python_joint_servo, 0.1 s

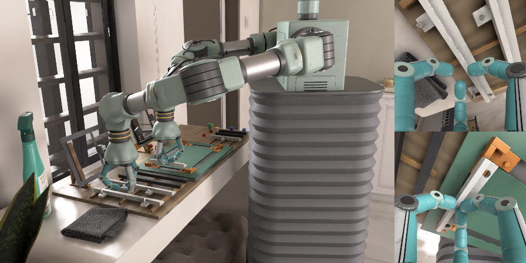R joints 87 -7 -112 71 -109 81 -14, 487 105 51, 0 0 -100, -37 -93 0, 4, tips 0 -15 132, 6 5 132, -6 5 132. L joints 83 41 -103 72 -115 85 -103, 578 319 50, 0 0 -100, -36 -93 0, 23, tips 0 20 133, 17 -10 132, -17 -10 132. Torso joints 396. Base. Camera 277 1268 504, 9 -96 -28, -100 -8 -3
right.servo_j([1.517, -0.124, -1.955, 1.238, -1.904, 1.415, -0.241])
right.gripper.move(0.004)
right.move_thumb(0.000, -0.015, 0.132)
right.move_index(0.006, 0.005, 0.132)
right.move_middle(-0.006, 0.005, 0.132)
left.servo_j([1.448, 0.709, -1.793, 1.261, -2.004, 1.488, -1.803])
left.gripper.move(0.023)
left.move_thumb(0.000, 0.020, 0.133)
left.move_index(0.017, -0.010, 0.132)
left.move_middle(-0.017, -0.010, 0.132)
torso.move(0.396)
base.move(0.000, 0.000, 0.000)

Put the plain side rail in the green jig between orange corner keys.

right.servo_j([1.516, -0.139, -1.964, 1.206, -1.885, 1.438, -0.282])
right.gripper.move(0.000)
right.move_thumb(0.000, -0.006, 0.127)
right.move_index(-0.003, -0.002, 0.124)
right.move_middle(0.003, -0.002, 0.124)
left.servo_j([1.447, 0.709, -1.793, 1.260, -2.003, 1.488, -1.804])
